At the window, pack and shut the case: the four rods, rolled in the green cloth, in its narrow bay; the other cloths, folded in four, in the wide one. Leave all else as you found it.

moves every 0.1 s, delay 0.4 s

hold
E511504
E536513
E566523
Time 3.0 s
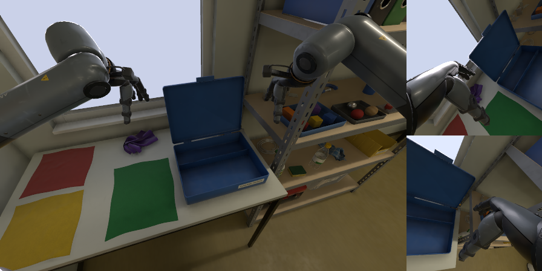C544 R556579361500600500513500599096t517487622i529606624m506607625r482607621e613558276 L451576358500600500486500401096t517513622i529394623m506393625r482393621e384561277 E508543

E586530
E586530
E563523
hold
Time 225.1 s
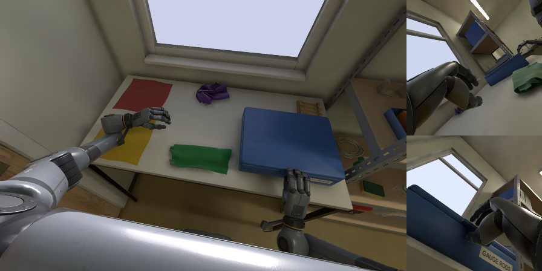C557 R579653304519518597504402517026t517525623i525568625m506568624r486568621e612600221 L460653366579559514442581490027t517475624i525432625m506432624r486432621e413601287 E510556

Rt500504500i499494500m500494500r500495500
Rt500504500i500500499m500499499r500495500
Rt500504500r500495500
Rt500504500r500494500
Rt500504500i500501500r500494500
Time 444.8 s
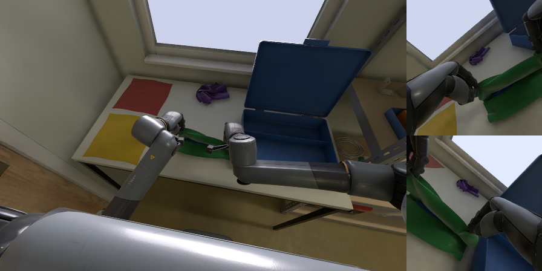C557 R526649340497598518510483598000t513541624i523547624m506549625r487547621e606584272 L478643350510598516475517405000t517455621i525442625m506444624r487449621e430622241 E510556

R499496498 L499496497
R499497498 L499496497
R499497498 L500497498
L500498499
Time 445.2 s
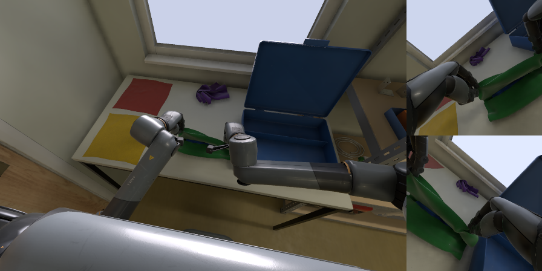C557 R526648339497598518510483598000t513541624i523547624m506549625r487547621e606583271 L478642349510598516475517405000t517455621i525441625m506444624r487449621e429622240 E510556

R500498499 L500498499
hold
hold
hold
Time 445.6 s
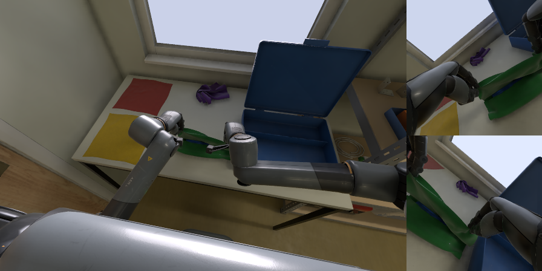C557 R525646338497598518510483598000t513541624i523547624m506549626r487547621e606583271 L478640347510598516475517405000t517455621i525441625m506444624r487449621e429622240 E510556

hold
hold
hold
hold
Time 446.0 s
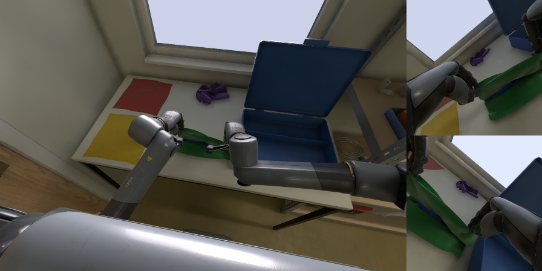C557 R525646338497598518510483598000t513541624i523547624m506549626r487547621e607583271 L478640347510598516475517405000t517455621i525441625m506444624r487449621e429622240 E510556

hold
hold
R500500499 L500499499
R500499498 L500499498
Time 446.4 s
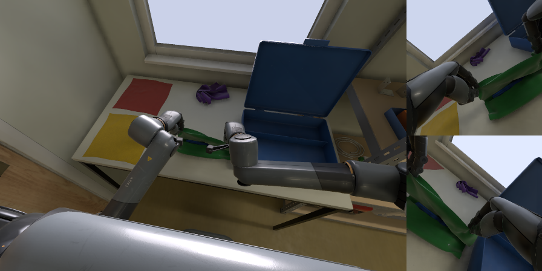C557 R525646338497598518510483598000t513541624i523547624m506549626r487547621e607583271 L478640347510598516475517405000t517455621i525441625m506444624r487449621e429622240 E510556

R500499497 L499499497
R499499496 L499498496
R499499495 L499498494
R499498495 L499498494
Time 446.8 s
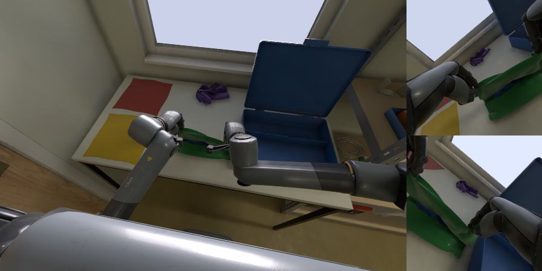C557 R525646338497598518510483598000t513541624i523547624m506549626r487547621e607583271 L478640347510598516475517405000t517455621i525442625m506444624r487449621e429622240 E510556

R499498494 L499498494
R499498494 L499497494
R499498495 L499497494
R500498496 L499498495
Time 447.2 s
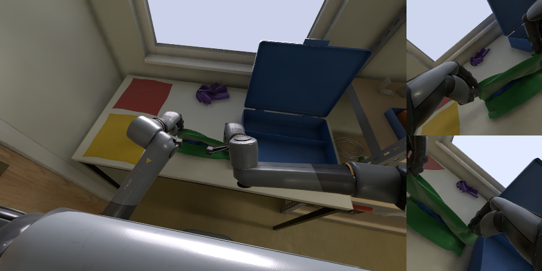C557 R525645336497598518510483598000t513541624i523547624m506549626r487547621e607583271 L478639345509598516475518405000t517455621i525441625m506444624r487449621e429622238 E510556

R500499497 L499499497
R499499498 L500499498
hold
hold
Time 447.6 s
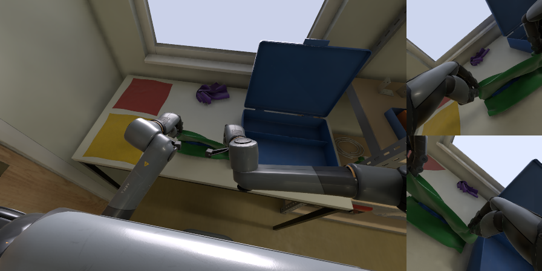C557 R525644334497598518510483598000t513541624i523547624m506549626r487547621e607583270 L477638343510598516475518405000t517455621i525441625m506444624r487449621e428622236 E510556

hold
hold
hold
hold
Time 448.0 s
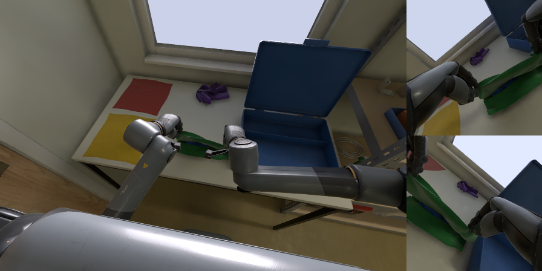C557 R524644333497598518510483598000t513541624i523547624m506549626r487547621e607584270 L477638342509598516475517405000t517455621i525441625m506444624r487449621e428621235 E510556

R500500499 L500500499
R500500498 L499500498
R500500496 L499499496
R499499495 L499499495
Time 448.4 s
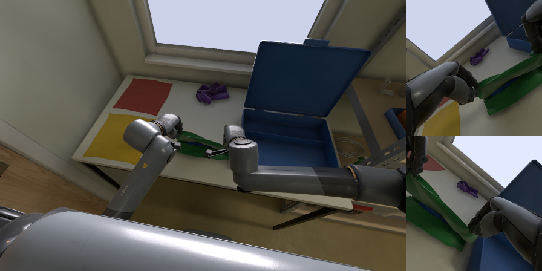C557 R524644333497598518510483598000t513541624i523547624m506549626r487547621e607584270 L477638342509598516475517405000t517455621i525441625m506444624r487449621e428621235 E510556

R499499495 L499499494
R499500494 L499499493
R499500494e501498501 L499499493
R499499493 L499499493
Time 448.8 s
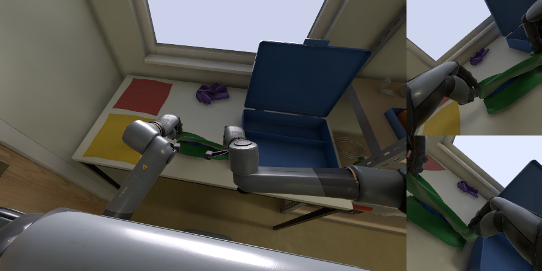C557 R524644332497598518510483598000t513541624i523547624m506549626r487547621e608584269 L477638341510598516475518405000t517455621i525441625m506444624r487449621e428621234 E510556

R499499494 L499500493
R499499494 L499500494
R499499494 L499499494
R499499495 L499499495
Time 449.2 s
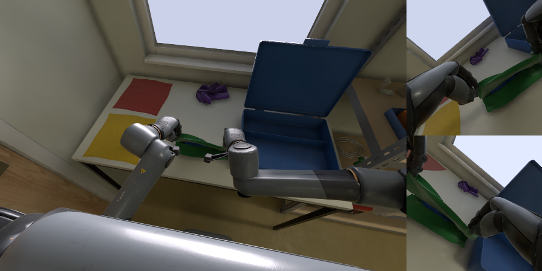C557 R524644330497598518510483598000t513541624i523547624m506549626r487547621e608584269 L476637338509598516475518405000t517455621i525441625m506444624r487449621e427621231 E510556

R499500496 L499500496
L499500497
hold
hold
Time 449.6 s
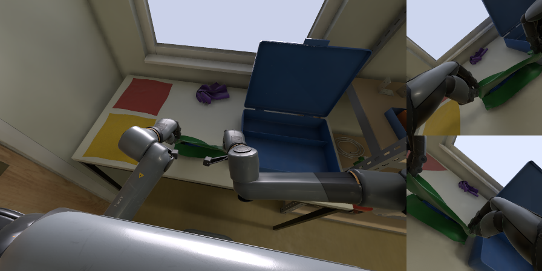C557 R523643327497598518510483598000t513541624i523547624m506549626r487547621e608584269 L476637335510598516475518405000t517455621i525441625m506444624r487449621e427620229 E510556

hold
hold
hold
R500501498 L500501498
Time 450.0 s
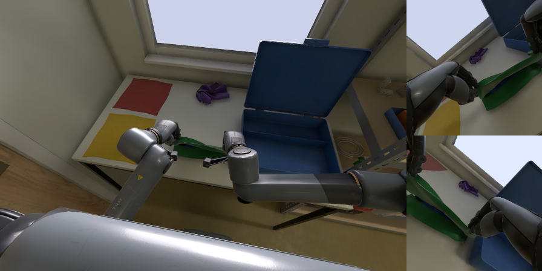C557 R523643326497598518510483598000t513541624i523547624m506549626r487547621e608584268 L476637334510598516475518405000t517455621i525441625m506444624r487449621e426619227 E510556

R499502496 L500502496
R499504495501501500500 L499504493501500500500
R499505494502501500500 L498505490502499500500
R499506492 L498507489
R499507491502500500500 L498509488502500499500
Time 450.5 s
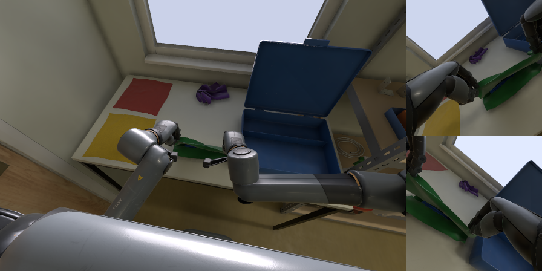C557 R523644326497598518510483598000t513541624i523547624m506549626r487547621e608584268 L476637334510598516475517405000t517455621i525441625m506444624r487449621e426619227 E510556

R499509492502500500500 L498510488
R499509492502500500500 L498510488502500500500
R499509492502500500500 L498511489502500500500
R499509492502500499500e498504499 L498511489502500499500
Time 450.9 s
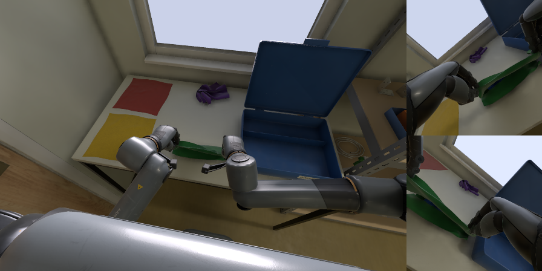C557 R522646323497598520511481597000t513541624i523547624m506549626r487547621e608586267 L475640330510598518476519405000t517455621i525441625m506444624r487449621e426618221 E510556

R498509493502500499500 L499511490502500499500
R498509494502500500500 L498512491
R499510494502500500500 L498513491502500500500
R499511494502500500500 L499514492502500500500
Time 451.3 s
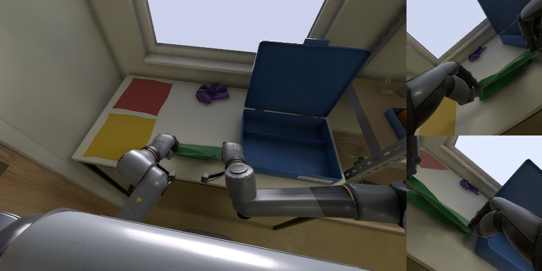C557 R522650320497597523511478597000t513541624i523547624m506549626r487547621e607589265 L474644325510597521476523406000t517455621i525441625m506444624r487449621e426614213 E510556

R500511495502500500500 L500514493502500499500
R499511496502500500500 L499514493502500499500
R499511497502500500500 L499514494502500499500
R499511496502500500500 L499515495503500499500
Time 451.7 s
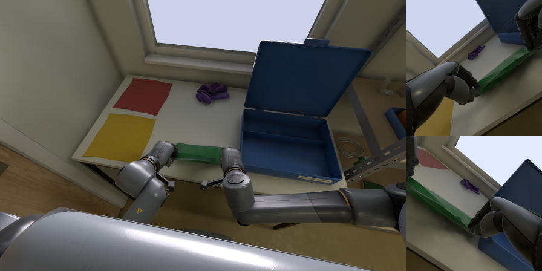C557 R522654317498597526511475596000t513541624i523547624m506549626r487547621e606591264 L473650321511597523476525406000t517455621i525441625m506444624r487449621e426611206 E510556

R500511497502500500500 L499515496
R500511499502500500500e497503500 L499515497502500500500
R501511500e497501501 L499513499
R500509500 L500512500
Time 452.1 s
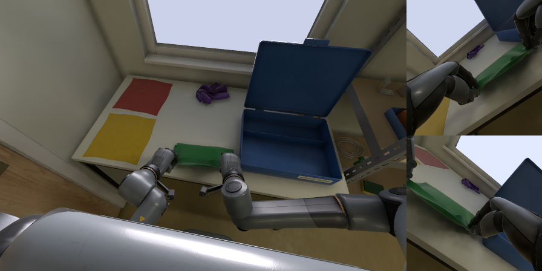C557 R521658316498596529511472595000t513541624i523547624m506549626r487547621e605594262 L473656319512596526476529407000t517455621i525441625m506444624r487449621e428609202 E510556

R500507500 L500509500
R500504500 L500506500
hold
hold
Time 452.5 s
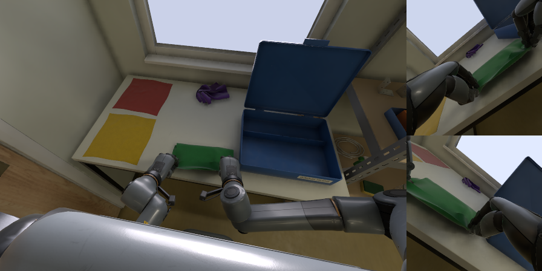C557 R521663315498595531511469595000t513541624i523547624m506549626r487547621e604596262 L473662318512595529476531408000t517455621i525441625m506444624r487449621e431608200 E510556

hold
hold
hold
hold
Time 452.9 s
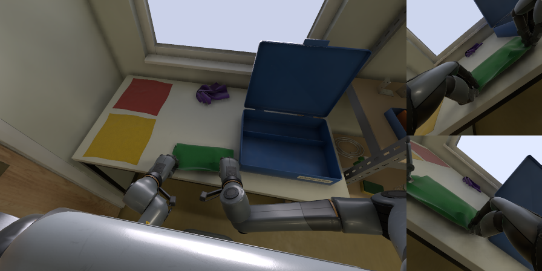C557 R521665315498595531511470595000t513541624i523547624m506549626r487547621e603597262 L473664318512595529477531408000t517455621i525442625m506444624r487449621e432609200 E510556

hold
hold
hold
R501500501501500500500t506524490i499490496m500494496r500502501 Lt502487494i499514495m500504498r500498500
